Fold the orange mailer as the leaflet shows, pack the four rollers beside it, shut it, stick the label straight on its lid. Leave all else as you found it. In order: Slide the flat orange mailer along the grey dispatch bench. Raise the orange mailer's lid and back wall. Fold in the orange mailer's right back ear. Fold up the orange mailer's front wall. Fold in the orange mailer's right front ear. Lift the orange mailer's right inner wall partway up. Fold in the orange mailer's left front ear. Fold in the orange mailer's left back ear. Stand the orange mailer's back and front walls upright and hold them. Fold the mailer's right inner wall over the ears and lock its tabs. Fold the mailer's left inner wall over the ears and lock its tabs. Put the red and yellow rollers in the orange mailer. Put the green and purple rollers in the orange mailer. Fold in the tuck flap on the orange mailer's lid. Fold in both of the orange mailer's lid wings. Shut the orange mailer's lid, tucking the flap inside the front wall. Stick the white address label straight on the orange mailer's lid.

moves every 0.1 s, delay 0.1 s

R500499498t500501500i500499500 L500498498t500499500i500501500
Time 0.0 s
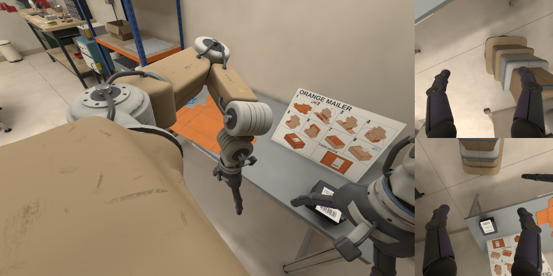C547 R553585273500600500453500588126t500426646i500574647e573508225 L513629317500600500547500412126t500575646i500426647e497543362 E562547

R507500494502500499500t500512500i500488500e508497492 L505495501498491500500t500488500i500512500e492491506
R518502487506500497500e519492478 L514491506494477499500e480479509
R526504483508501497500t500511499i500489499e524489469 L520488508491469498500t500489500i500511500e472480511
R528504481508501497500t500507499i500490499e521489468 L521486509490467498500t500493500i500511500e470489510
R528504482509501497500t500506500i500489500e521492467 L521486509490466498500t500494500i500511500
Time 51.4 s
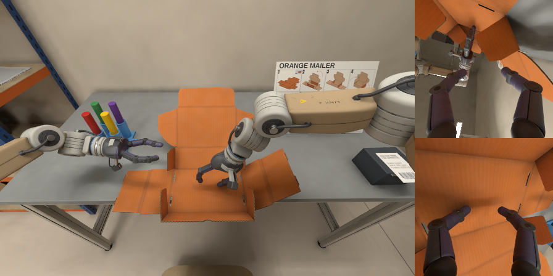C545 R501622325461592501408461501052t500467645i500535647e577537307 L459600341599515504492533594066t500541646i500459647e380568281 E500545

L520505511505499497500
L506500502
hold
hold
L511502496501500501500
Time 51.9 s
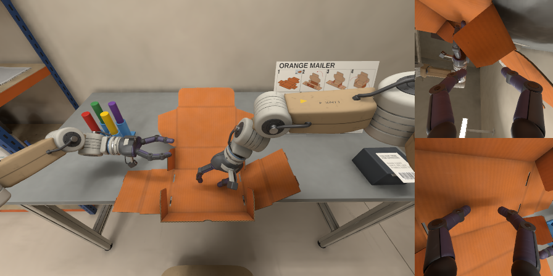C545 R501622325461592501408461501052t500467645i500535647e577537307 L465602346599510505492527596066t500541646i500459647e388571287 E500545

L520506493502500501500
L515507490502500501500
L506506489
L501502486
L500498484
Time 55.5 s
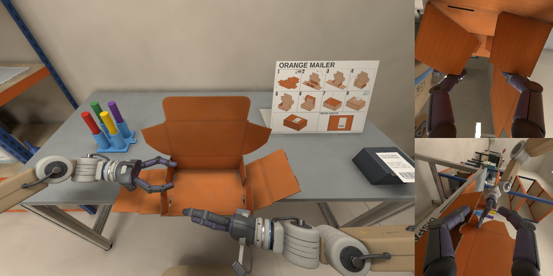C545 R489605293405516527480403487053t500466646i500535647e611585272 L470606322599511500498516599066t500541646i500459647e378578271 E500545

R501496507t500499500 L501504498507501500500
R500496507 L501504499507501500500
R500496507 L501504499508501500500
R500497506 L500504499507501500500
R500498503 L500504499504501500500
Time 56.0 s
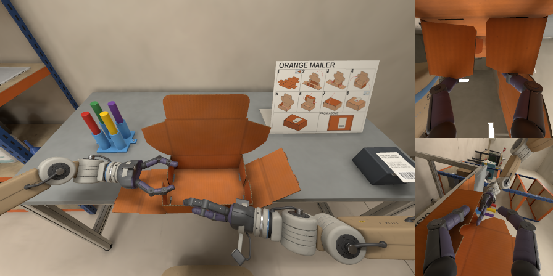C545 R489604298405516527480403488054t500464646i500535647e611583275 L471608322599511500500501600064t500541646i500461647e378577271 E500545

Lt500501499
Li500496499
Rt500501501 Li500495500
hold
Li500494500
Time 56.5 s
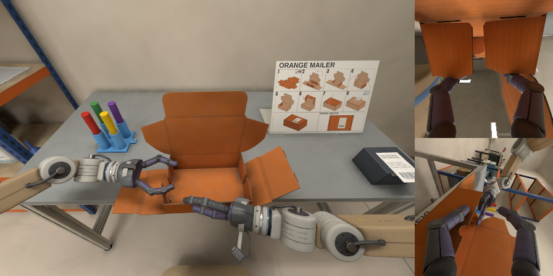C545 R489604298405516527480403488054t500465646i500535647e611582275 L471608323599511500501499600064t500542645i500462646e378577272 E500545

R501499499t500501500 Li500494500
Lt500500501i500494500
Li500494500
hold
Rt500500499 Lt500499500
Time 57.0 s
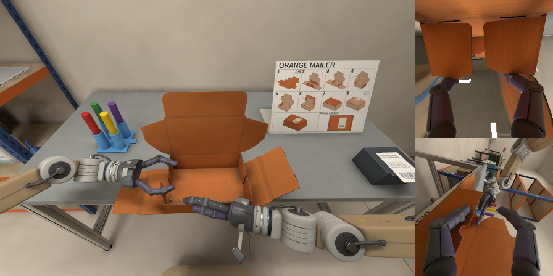C545 R489604298405516527480403488053t500465647i500535647e611582275 L471608323599511500501499600066t500542646i500459647e378577272 E500545

Li500495500
R505500494499501500500t500512500i500488500
R513502484498503500500t500508499i500489498
R522504479497504499500t500518495i500474492
R527504482497504499500t500528488i500461481
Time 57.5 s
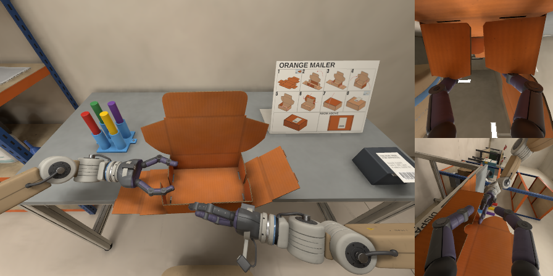C545 R493605294406517530479403490035t500474646i500525646e613583272 L471608323599511499501499600067t500541646i500458647e378577272 E500545

R532504486497504499500t500502500i500497500
R536504490496503498500t500506500i500493500 Li500497499
R541505493496502498500t500487506i500519509e529470480
R543505495496501498500 Li500498499
R545504496496502498500 Li500498500
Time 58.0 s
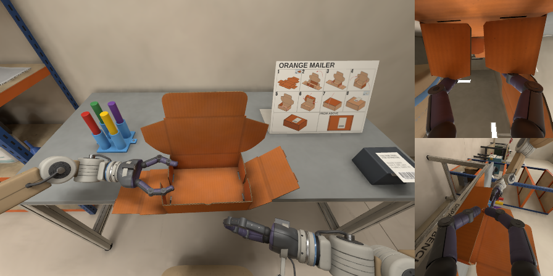C545 R513608288409523534475403499013t500483644i500513644e627574259 L471608323599511500501499600067t500541646i500458646e378577272 E500545

R545504498496502498500 Lt500501500
R545505499497501498500
R546507500497500497500
R545508501496499496500 Li500498500
R548508503496499496500 Li500499501
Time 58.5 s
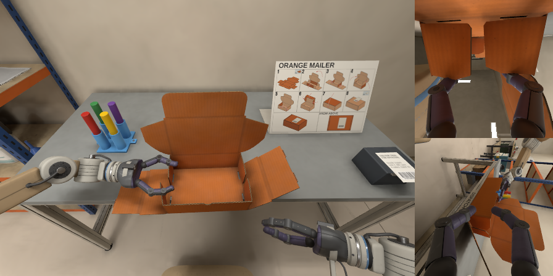C545 R538611288411530534470405506028t500477646i500522646e638555245 L471608323599511500501499600067t500542646i500458646e378577272 E500545

R548508505496498495500
R543508509496498495500
R533505515497498496500
R521501522497498496500 Lt500500501
R512498529498497497500
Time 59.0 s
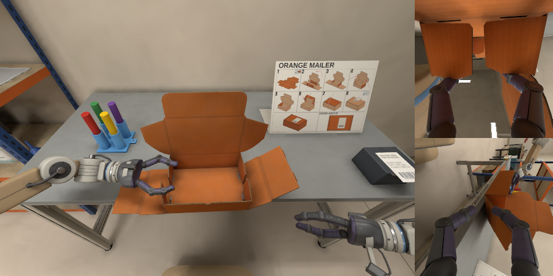C545 R561616293413539529462408512028t500477646i500522646e641544238 L470608323599511500501499600066t500542646i500459647e378577273 E500545

R506496536499497497500
R500493542500497498500
R493489547500496498500
R491489539 Lt500500499i500498499
R495494518
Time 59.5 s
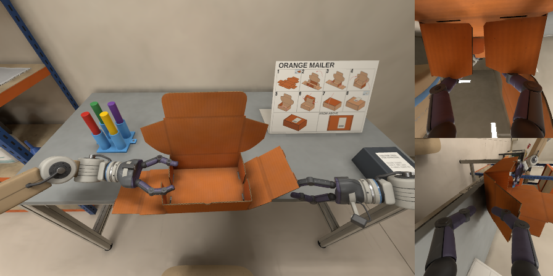C545 R562613315412543522458410511029t500477646i500522646e638550250 L471608323599511500500499600066t500542647i500459647e378577272 E500545

R498497503500500499500 Li500497499
hold
R500499499 Li500496500
hold
Li500496500
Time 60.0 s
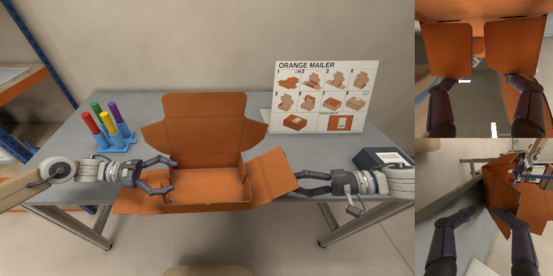C545 R561612318413544522457410511029t500477646i500522646e637551253 L471608323599511500501499600066t500542646i500460646e378577272 E500545

R494495503501498500500t500488500i500513500e498499508 L500504498501499500500
R485489510501494501500t500481500i500519500e494501520 L502504498502498500500
R475482512500491501500 L503505498503498500500
R467477509500491501500t500491500 L503505498503498500500
R463477505500492499500 L502506498
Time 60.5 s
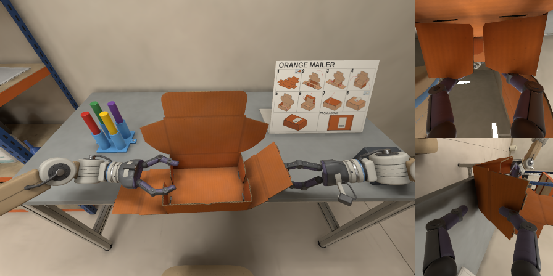C545 R553607322411543513458410506062t500460646i500538646e635551260 L472607323599511502499497600066t500541646i500459646e378578271 E500545

R459480502500493497500
R459484502500493493500i500502500 L499506498501499499500i500496501
R464489503499493488500
R470492503500494484500
R476495502500496481500i500502501
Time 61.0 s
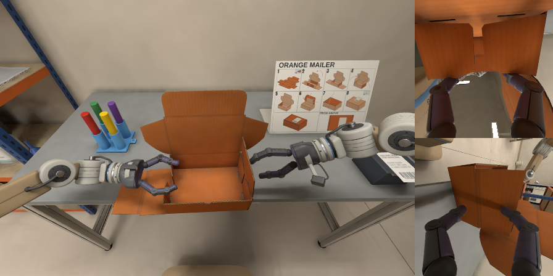C545 R533599323416554501446416501065t500458646i500540646e627550276 L472607323599511503497496600066t500541646i500459647e378578271 E500545

R481499501500497480500
R484502501501498480500i500503501 Lt500500501
R487505500501499480500
R489509499500499481500i500503500e466480527 Li500496499
R492511499500500481500
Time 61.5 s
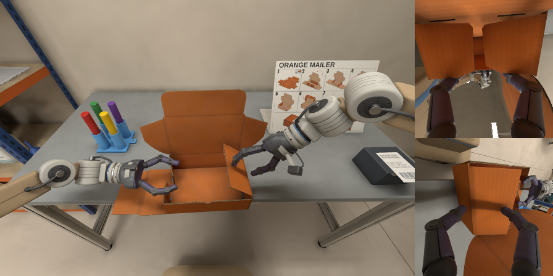C545 R525601324441580498420441497066t500458646i500541647e613541292 L472608323599511503497497600066t500542647i500459647e378578271 E500545

R496511498501500480500
R499511498501500480500
R499511499501500481500 Li500494500
R500511499501500481500i500497500e457480513 Lt500500499
R500512498501500480500i500496500e452474510 L501505496
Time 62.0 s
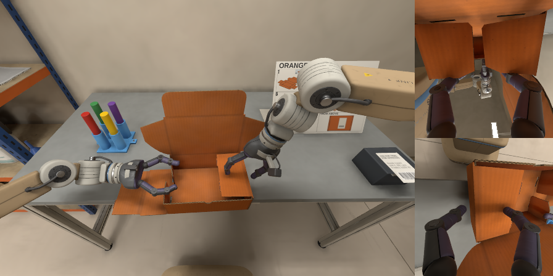C545 R524608324472596499404472496070t500458646i500545647e594533303 L472608323599511503497497600065t500541647i500460647e378578271 E500545

R501509499501501484500i500495500e460480506
R501504499i500495500
Ri500495500
Ri500495500 Li500494499
Ri500494500
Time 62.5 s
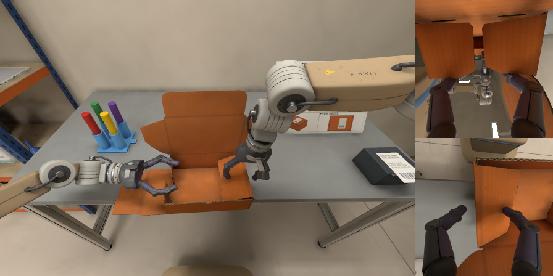C545 R525611324489599500401489497069t500458646i500544647e580525305 L472608323599511503497496600065t500541646i500460647e378578270 E500545

Li500493499
R500500499500500499500t500505500i500498500
R499503500500499498500i500499500 Lt500501500
R499505500500499497500t500505500i500501500 Li500494500
R498506499500500497500t500505500
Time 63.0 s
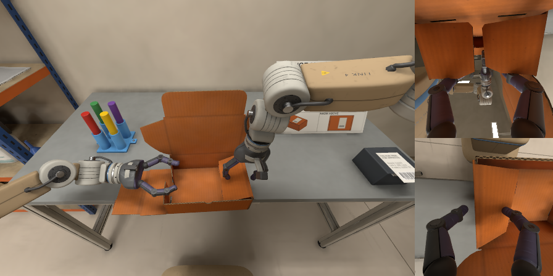C545 R524612324491600500400491496064t500462646i500542646e578525306 L472608323599511503497496600066t500541646i500459646e378578270 E500545

R499506499500500497500t500505500e488498501
R500506499500500497500t500505500e489498501
R501506499t500505500e490498500 Li500495500
R503507499501500497500t500505500e494502501
R504507499501500497500t500505500e494504501
